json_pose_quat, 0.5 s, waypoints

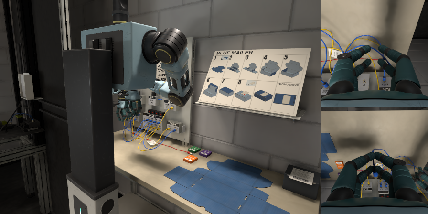R 235 137 251, 2 0 -100, 0 100 0, 0, tips 19 -5 130, 19 6 130, -19 7 131, -19 -8 132. L 361 377 150, 2 0 -100, 5 100 0, 15, tips 19 16 131, 19 -16 131, -19 -15 131, -19 16 131. Base. Camera -483 -664 520, 75 63 -21, 65 -76 2
{"right": {"position": [0.235, 0.137, 0.251], "rotation": [0.012, 0.002, 1.000, 0.001], "gripper": 0.000, "thumb": [0.019, -0.005, 0.130], "index": [0.019, 0.006, 0.130], "middle": [-0.019, 0.007, 0.131], "ring": [-0.019, -0.008, 0.132]}, "left": {"position": [0.361, 0.377, 0.150], "rotation": [0.008, 0.024, 1.000, 0.000], "gripper": 0.015, "thumb": [0.019, 0.016, 0.131], "index": [0.019, -0.016, 0.131], "middle": [-0.019, -0.015, 0.131], "ring": [-0.019, 0.016, 0.131]}, "base": [0.000, 0.000, 0.000]}

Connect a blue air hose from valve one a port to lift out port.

{"right": {"position": [0.235, 0.136, 0.251], "thumb": [0.019, -0.001, 0.128], "index": [0.019, -0.002, 0.126], "middle": [-0.019, -0.003, 0.127], "ring": [-0.019, 0.003, 0.126]}, "left": {"thumb": [0.019, 0.015, 0.131]}, "base": [0.006, 0.008, 0.000]}
